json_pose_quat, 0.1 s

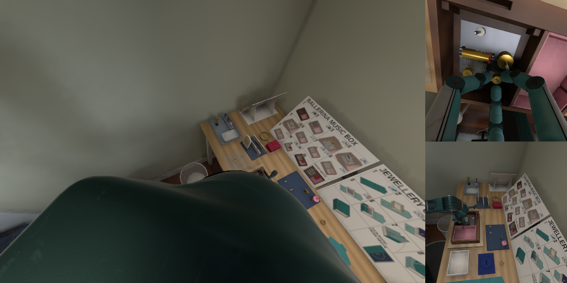R 313 -109 822, 0 0 -100, -81 -59 0, 18, tips 0 -17 152, 15 9 153, -16 9 152. Base. Camera 89 29 1607, 43 22 -88, 45 -89 0
{"arm": {"position": [0.313, -0.109, 0.822], "rotation": [0.000, -0.891, 0.455, 0.001], "gripper": 0.018, "thumb": [0.000, -0.017, 0.152], "index": [0.015, 0.009, 0.153], "middle": [-0.016, 0.009, 0.152]}, "base": [0.000, 0.000, 0.000]}

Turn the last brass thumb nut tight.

{"arm": {"position": [0.312, -0.108, 0.823], "rotation": [0.000, -0.890, 0.455, 0.001], "gripper": 0.012, "thumb": [0.000, -0.012, 0.152], "index": [0.010, 0.006, 0.153], "middle": [-0.012, 0.007, 0.152]}}
